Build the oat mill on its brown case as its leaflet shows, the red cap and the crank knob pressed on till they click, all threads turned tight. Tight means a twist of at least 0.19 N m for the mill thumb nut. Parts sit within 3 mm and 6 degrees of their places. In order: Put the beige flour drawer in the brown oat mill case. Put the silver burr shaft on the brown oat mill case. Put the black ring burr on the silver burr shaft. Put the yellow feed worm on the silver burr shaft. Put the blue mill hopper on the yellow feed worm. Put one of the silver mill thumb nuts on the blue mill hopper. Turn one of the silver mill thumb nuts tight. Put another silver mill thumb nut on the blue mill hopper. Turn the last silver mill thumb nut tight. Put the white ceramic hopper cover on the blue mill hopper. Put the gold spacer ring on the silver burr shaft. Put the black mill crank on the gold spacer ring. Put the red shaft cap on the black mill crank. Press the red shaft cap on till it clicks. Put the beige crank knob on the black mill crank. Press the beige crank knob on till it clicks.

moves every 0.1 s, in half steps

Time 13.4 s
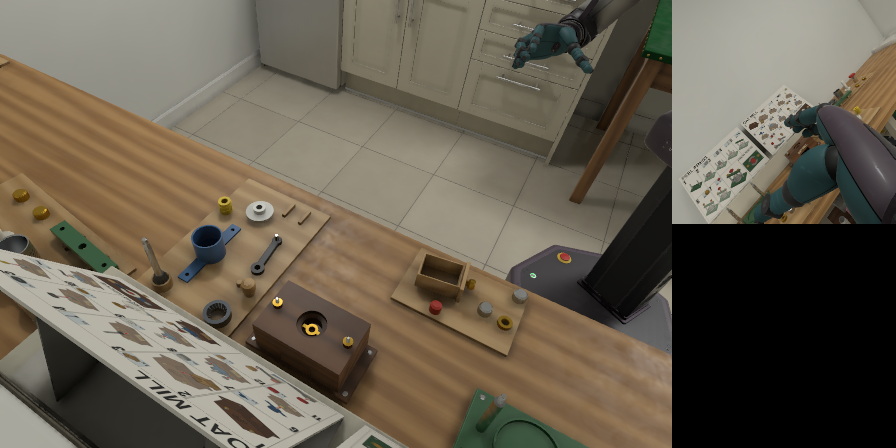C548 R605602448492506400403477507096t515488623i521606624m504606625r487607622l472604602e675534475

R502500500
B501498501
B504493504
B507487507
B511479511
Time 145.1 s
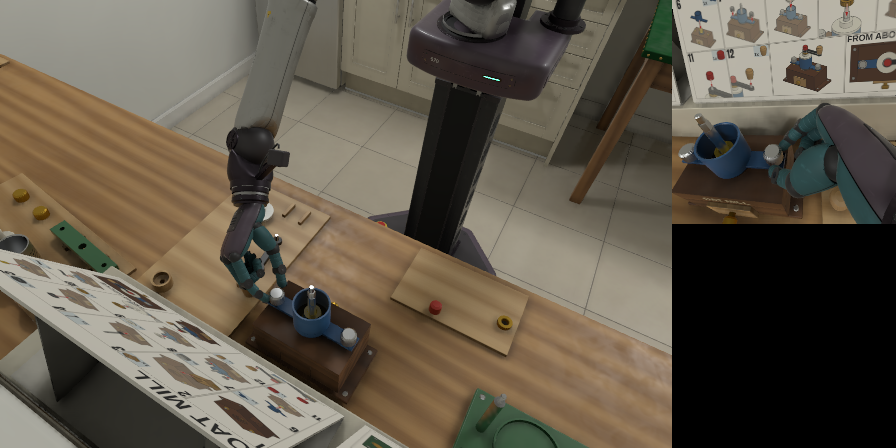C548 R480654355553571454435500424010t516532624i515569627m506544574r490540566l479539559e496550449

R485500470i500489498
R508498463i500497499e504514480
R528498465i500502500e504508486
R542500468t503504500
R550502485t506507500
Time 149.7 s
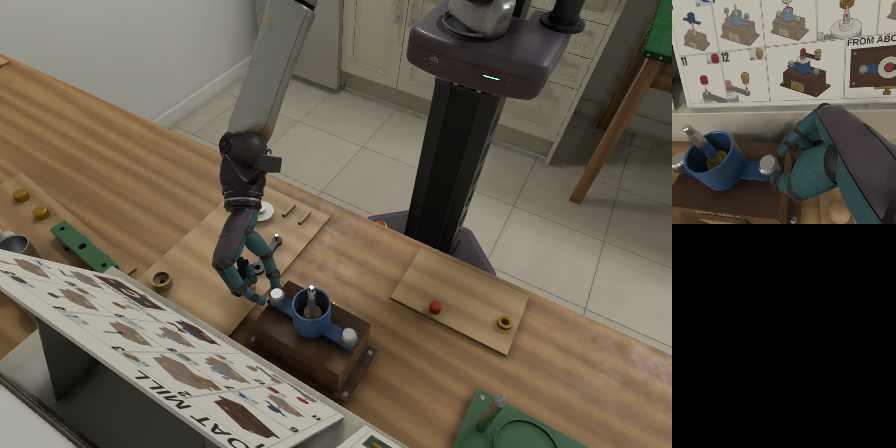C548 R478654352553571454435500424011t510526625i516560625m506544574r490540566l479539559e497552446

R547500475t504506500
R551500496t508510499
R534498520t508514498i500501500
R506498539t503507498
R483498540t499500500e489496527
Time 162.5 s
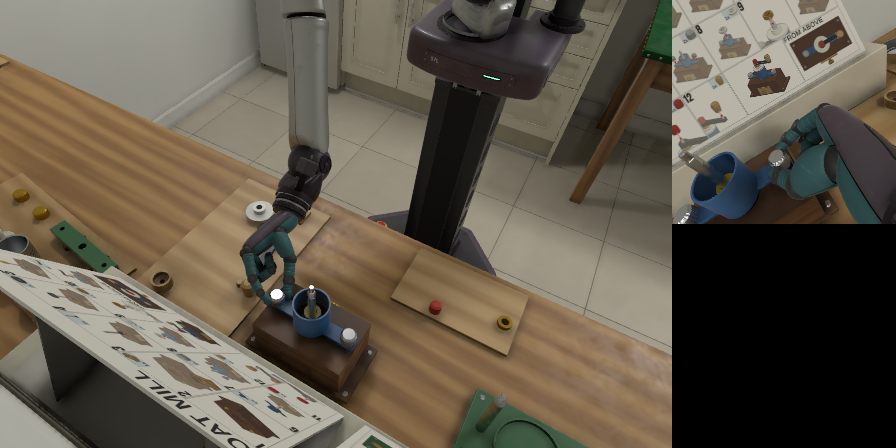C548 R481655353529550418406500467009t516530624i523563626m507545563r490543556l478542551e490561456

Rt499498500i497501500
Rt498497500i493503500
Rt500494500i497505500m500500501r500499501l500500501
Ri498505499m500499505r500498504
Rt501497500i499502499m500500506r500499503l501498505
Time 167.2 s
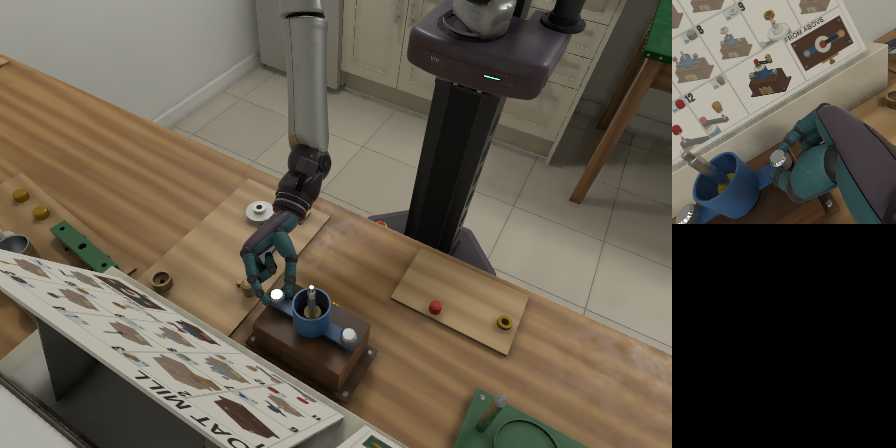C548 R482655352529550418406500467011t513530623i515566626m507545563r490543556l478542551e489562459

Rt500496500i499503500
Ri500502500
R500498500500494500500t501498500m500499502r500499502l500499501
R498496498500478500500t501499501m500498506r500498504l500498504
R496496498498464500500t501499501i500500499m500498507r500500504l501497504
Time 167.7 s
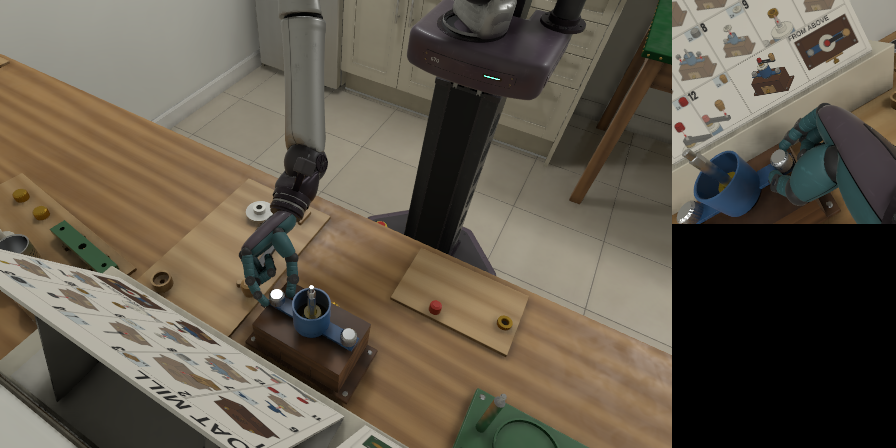C548 R482655352534550420408500461015t514526624i515569626m507544567r490542559l478540553e489563460

R496498500500460500500t501500501m499499507r500500504l501499505e478558572
R492498501500462502500m499500505r500500504e484554557
R492500501500464502500m500501503r500499502l500500503e494528519
R492500499500464502500m500500502r500500502e504496478
R496502500500464500500m500500502r500500502l500500502e515472439
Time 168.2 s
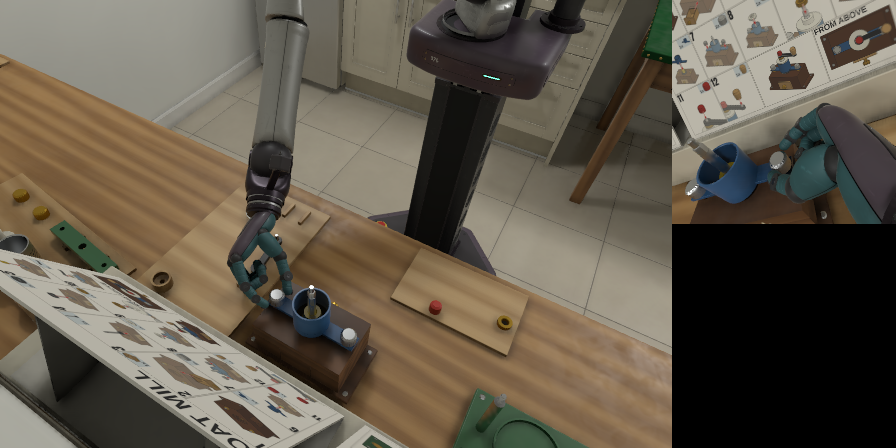C548 R481655352553550431421499438015t515526624i515569625m506543573r490542564l478539558e486571468

R496500496500452500500m500500501
R495498491500434500500r500499501l501500501
R497496492502426500500r500499501
R499498494504432500500
R502500500504452498500t500501500i500496500
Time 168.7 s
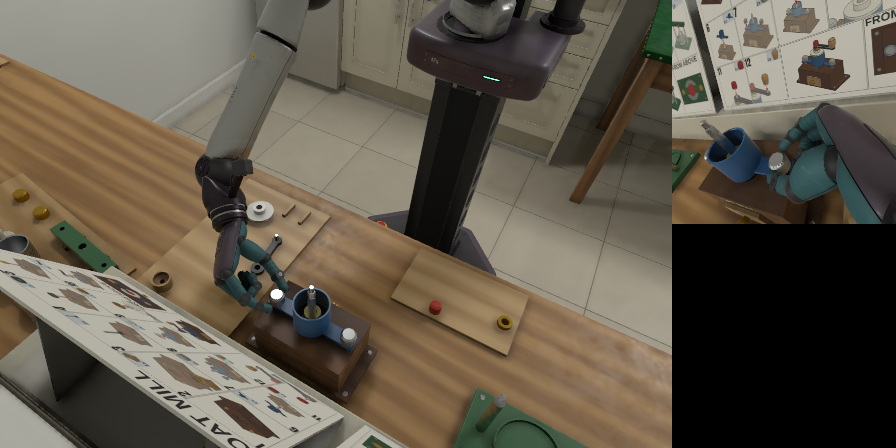C548 R480655351575550457451499413017t515524624i515569625m506543574r490541566l479539559e492570448

hold
R504498502i500496500
Ri500496500
Ri500496500
Rt501506499i501496499
Rt502518496i503485495m500500498r500500498l500500498
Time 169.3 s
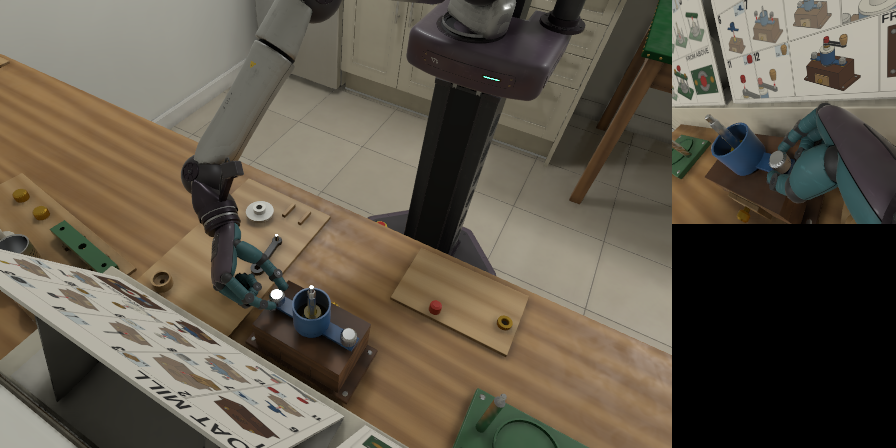C548 R481655352580550466461500408013t515526624i515564626m507543574r490541566l479539559e494573444

Rt503530489i505473488m500500497r500500497
Rt504536484i506465482m500500497l500500497
Rm500500497r500500497
R500498502500510502500t504536484i507465482m500500497r500500497l501501498
R502498504500528502500m500500497l501501498
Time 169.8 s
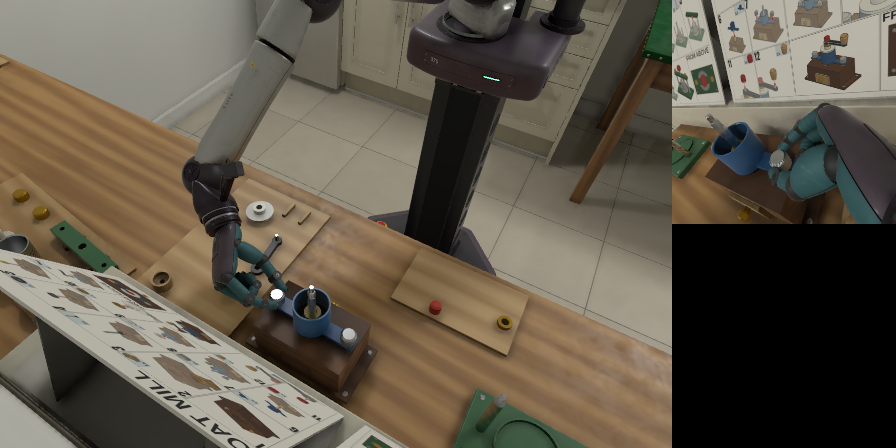C548 R481655352580550466460500408008t515530624i516563625m507543569r490541561l479540556e494573444

R503498508498544502500m500500497r500500497l501501498e480456556
R505498511498554500500e473462578
R505498509500558500500t505536483m500500497r500501497l500500498e470480591
R507500509500560500500e468506607
R507500507502556500500m500500497l500500498e468540611
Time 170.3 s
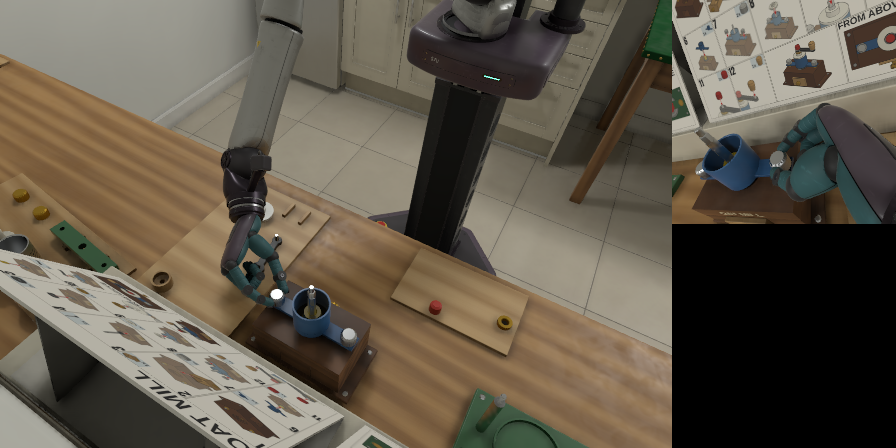C548 R481655352563550440431499428008t513530623i516563625m507543565r491541558l479540553e489567459

R508500505500548500500e474556604
R510500503500540500500t507534484i507464481m500501499r499501499l500501499
R510500501500536500500e499500508
R512500499500542500500e514452445
R512502499500548500500e526426406
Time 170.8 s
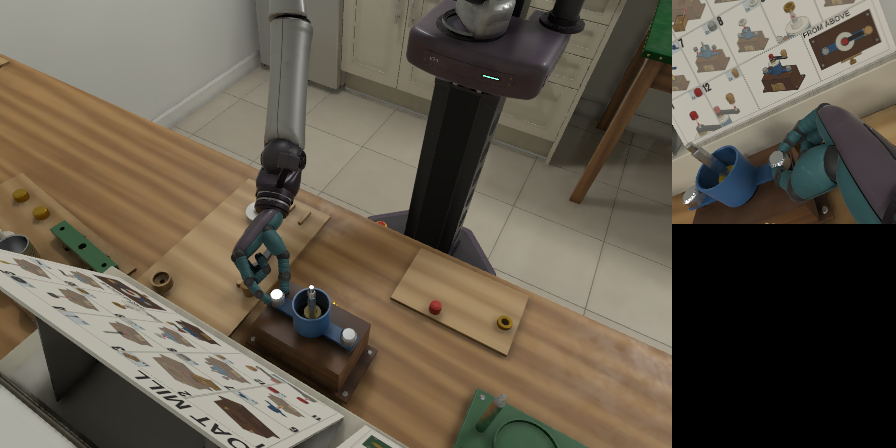C548 R481654353545549426414500448007t512532623i515564625m507544563r490542557l478541551e486570470

R508504501502540502500t509532486m500501499r500501499e525442416
R504504498502526502500e518468446
hold
hold
hold
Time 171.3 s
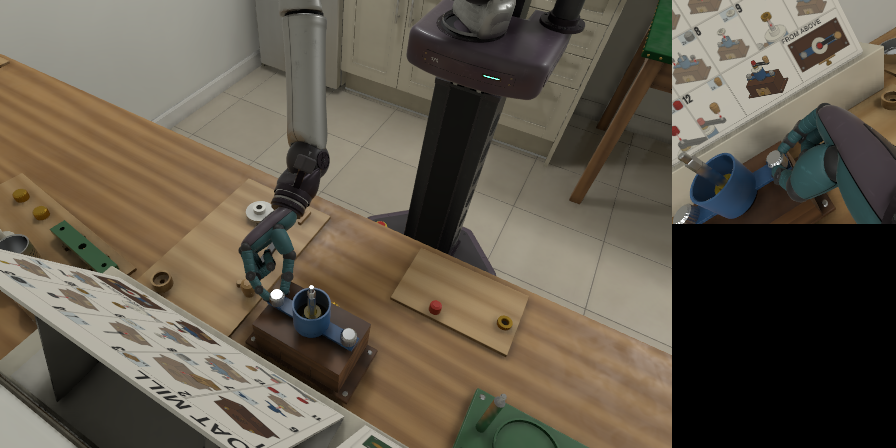C548 R481655354529550419406501467006t513533622i515562625m507545562r490543556l478541551e489562460

hold
Rt505518494i504479492
Rt500502500i500498500
Rt500498500i500502500
Rt500497500i499503500
Rt501497500i500503500
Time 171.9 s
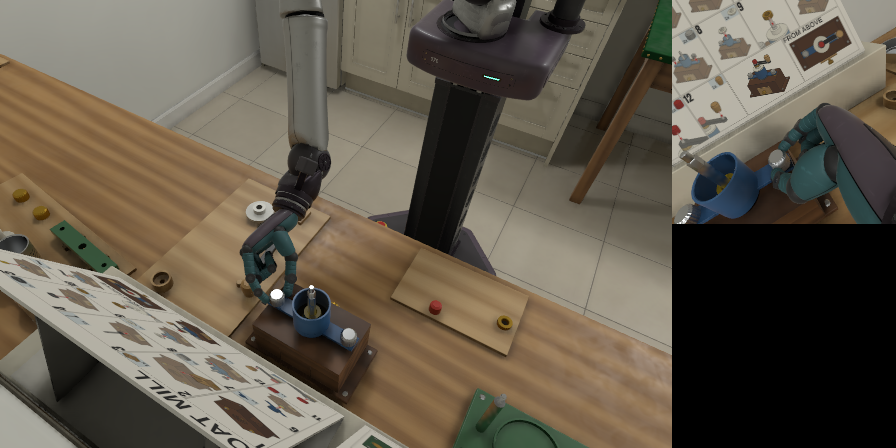C548 R482655353529550419406501467012t512529623i515567626m507545562r490543556l478541551e489562459

hold
R500496500498492502500
R498496500498476500500
R496496498498464500500t501499500m500499503r500499502l500499502
R494498501500460500500t501499501m500499505r500498504
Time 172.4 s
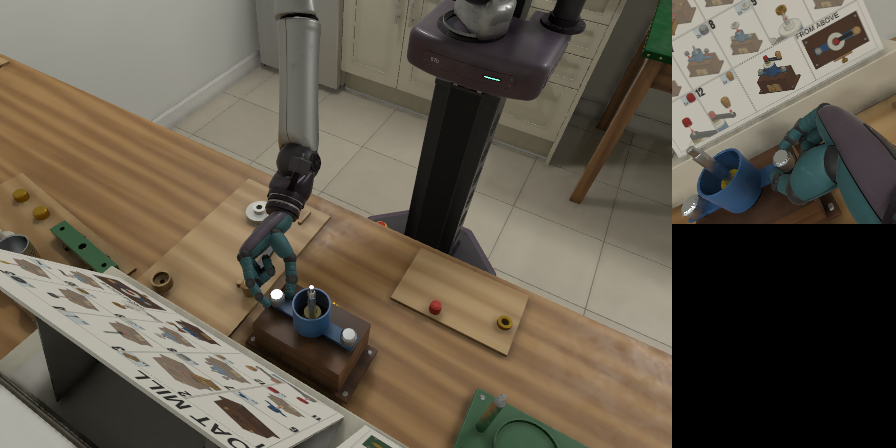C548 R482655352539549422411500455013t514527623i515568626m507544564r490542557l478541552e487566464

R492498501500464502500t501498501m500499506r500499504e483566563
R490500503500466502500m500500506l501498503e493538531
R492502501500468502500m500500502r500500502l501498503
R496504500502468500500m499500502r500500502l501498503
R498500498500462500500m499500502r500500502l500500502
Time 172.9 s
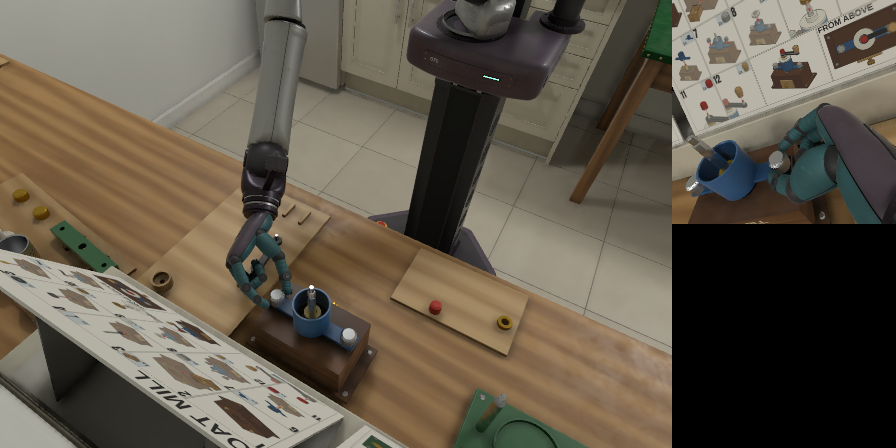C548 R481655352554550432422499437015t514526624i515568626m507544570r490541561l479538556e486572469

R497498494500444500500r500500502l500500502
R495496491500428500500m500500502r500500502
R497496492502428500500t501500501m500500502r500500502l500500502
R502498496504442498500t501500501i500494500m500500503r500499503
R504498500502466498500t501500500
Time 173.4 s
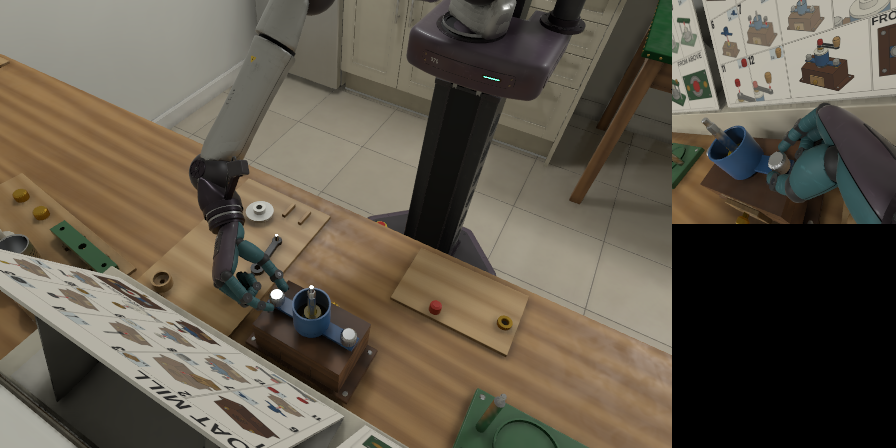C548 R481655351578550463457500410015t515525625i515565626m506543574r490541565l478538559e492572447

Ri500494500
Rt500503499i500497499
Rt501513497i502488496m500500499r500500499l501501499
Rt502526492i504475490m500500497r500500497l501501498
Rt504536485i507464482l501501497
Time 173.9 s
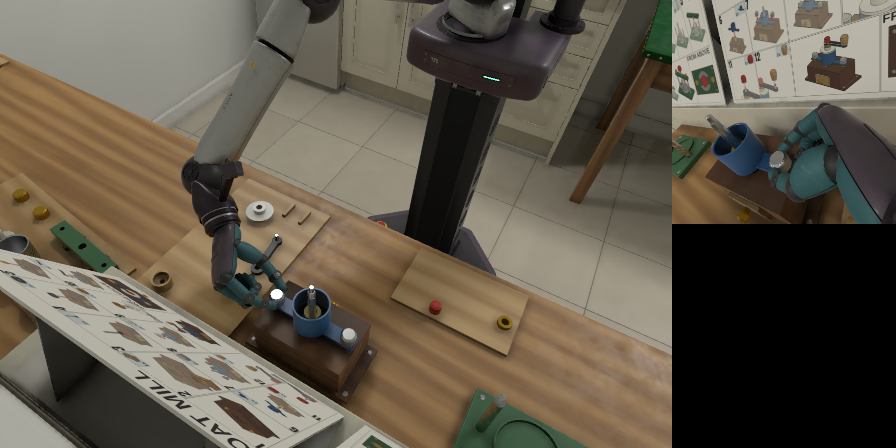C548 R481655352580550466461500408009t515529624i515562625m506544573r490540564l479539558e493574445

Rt504536484i508463480m500500497r500500497
R502500502500504502500t505536484m500500497r500500497l500500498
R502500504500520502500m500500497r500500497l500500498
R503498506500538500500m500500497r500500497l500500498
R505498509500552500500m500500497r500500497l500501498
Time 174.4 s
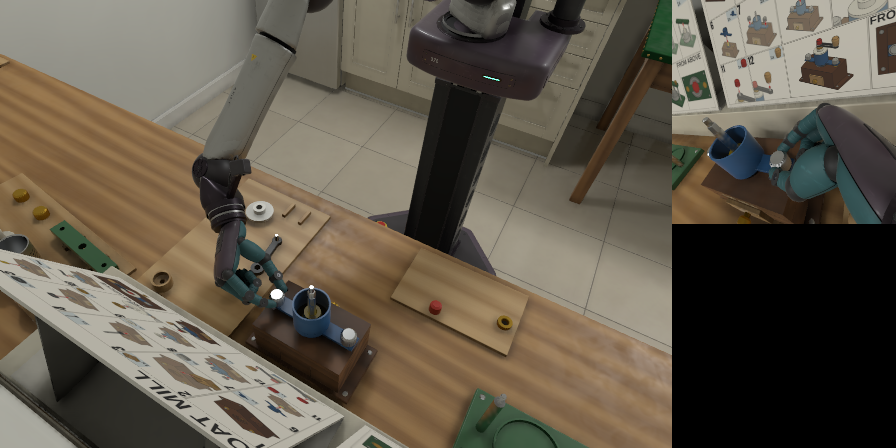C548 R481655352575550457450500413008t514530624i515562625m506544568r490540560l479540554e492571448

R507498509500558500500e472470585
R505500511500560502500m500500497r500501497l500501498e469496601
R505500511500560500500e467532619
R505500509502552500500m500500497l500501498e472552604
R503498510502544498500m500501498r499501499e484540575
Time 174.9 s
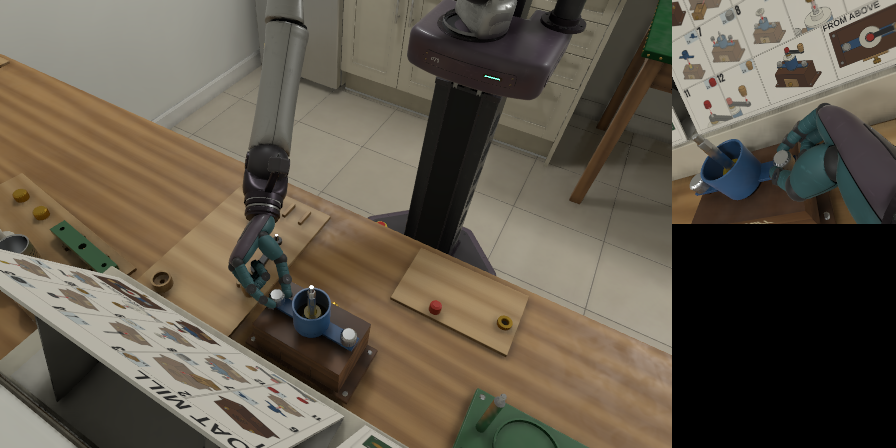C548 R482655351555549433423499436007t515531623i516561625m506544565r490541557l478541552e486571466

R503496512502536498500e496502518
R503498510500540500500e513452459
R503498512500548502500t507532485m500500499r500502499e522428424
R498500514502546502500e527434418
R494498517502532502500e520456448
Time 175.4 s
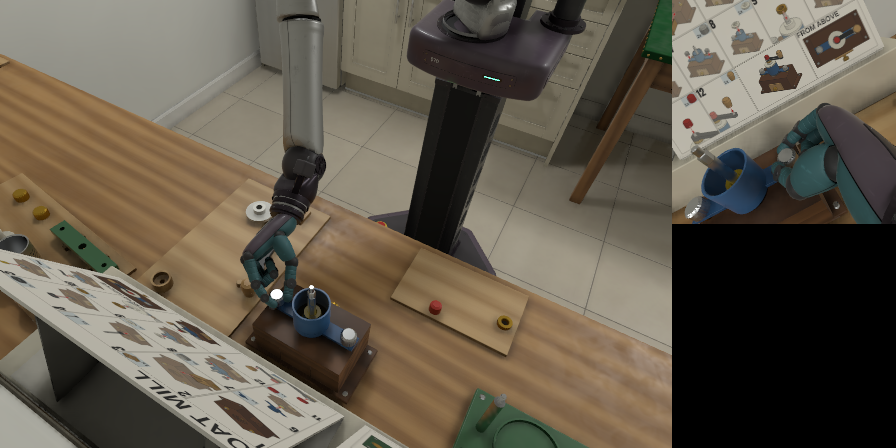C548 R483655350533549420407501462002t515536622i516561625m506545563r490543556l478542551e488565461

R490500517502518502500t506527487i507465481e511478475
Rt504529486e502492496
hold
hold
hold
Rt502522491i504472487
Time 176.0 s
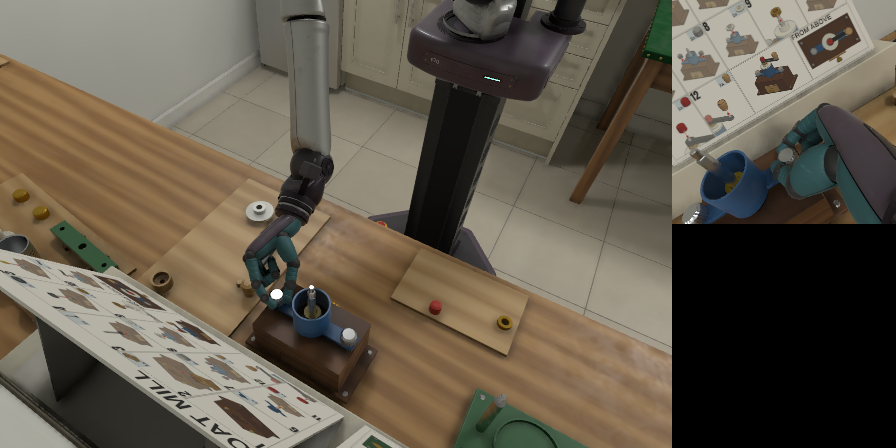C548 R483655350530550419406500466001t516537622i516561625m506545562r490543556l478542551e490562457

Rt500508497i501490497
Rt500499500i499501500
Rt500497500i499502500
Rt499496500i499503499
Rt498493500i499503499m500499505r500498504l500498504
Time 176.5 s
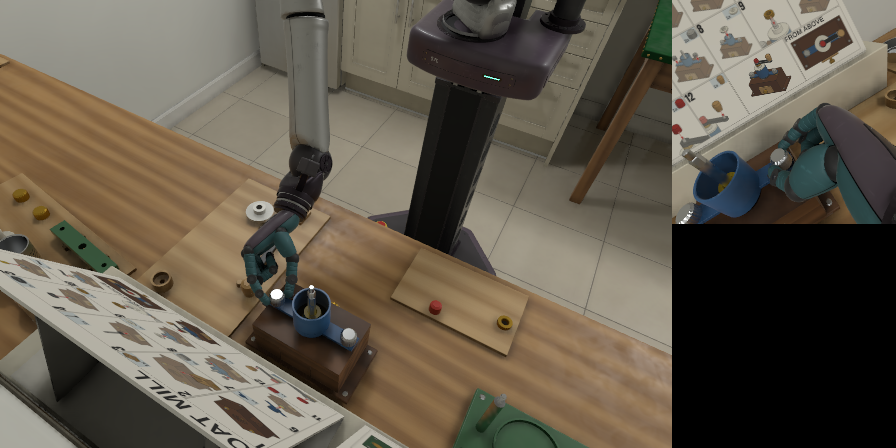C548 R482655353529550418406500467011t517530623i516567626m506545563r490543556l478542551e489562459

Rt498493501i499503499m500499506l500499503
Rt498493501m500500507r500498507l501498506
Rt499497501i499500500m500500506r500500504
Ri500499500m500500502r500500504l500500503
Rt500501500m500500502r500500502l500500502
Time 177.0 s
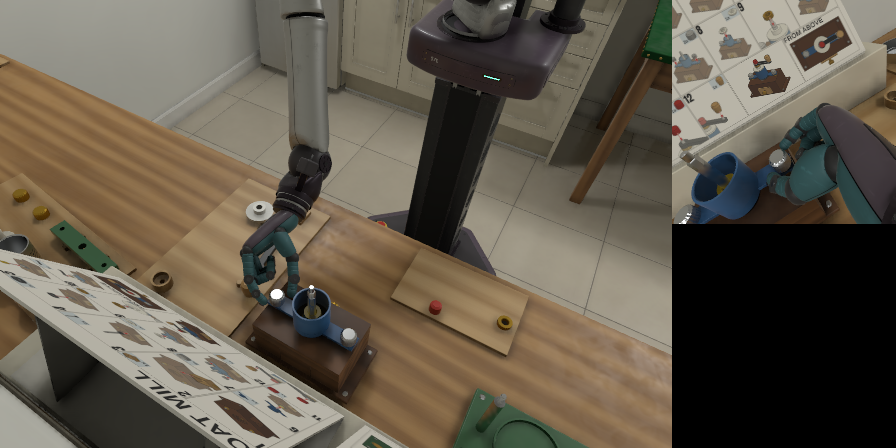C548 R482655353528550418406500467018t515523624i515570625m506544571r490541563l478539557e489562458

Rm500500502r500500502
hold
Rm500500502r500499501l501500501
Rr500499501
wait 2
R496484518
R490472539t500495500i499505500
R481466566502502500500
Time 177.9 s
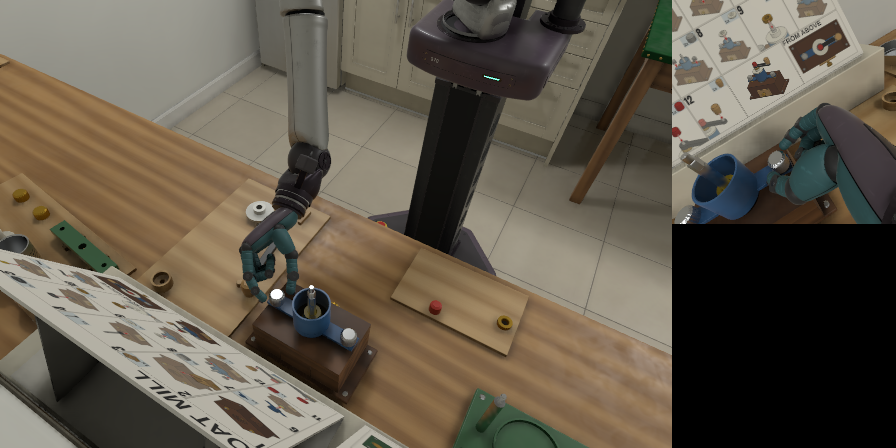C548 R481653354528550418405500467019t515523624i515570625m506544574r490540566l479539559e489560460

R476470588504502500500i500504500
R474488608508506501500
R472506624510508503500
R473518634512510503500
R473524636512510503500
